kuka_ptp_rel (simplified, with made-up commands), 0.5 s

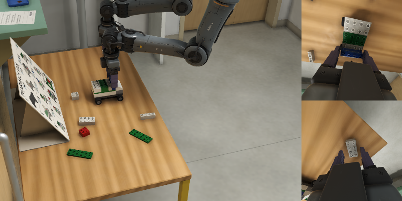R joints -10 -4 22 99 -11 -88 31, 343 -358 47, 0 0 -100, -68 -74 0, 52. L joints 8 -5 -37 84 13 -93 23, 409 -6 91, 0 -1 -100, -1 -100 1, 72. Torso joints 517. Base. Camera 751 1492 1183, -26 -74 -62, -95 31 3

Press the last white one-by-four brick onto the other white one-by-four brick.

R: PTP_REL {A1 -0.01, A2 0.01, A3 0.01, A4 -0.11, A5 0.00, A6 0.11, A7 -0.01}
L: PTP_REL {A1 0.12, A2 0.60, A3 -0.45, A4 2.96, A5 -0.01, A6 -2.77, A7 -0.08}
L: GRIP(73.7)
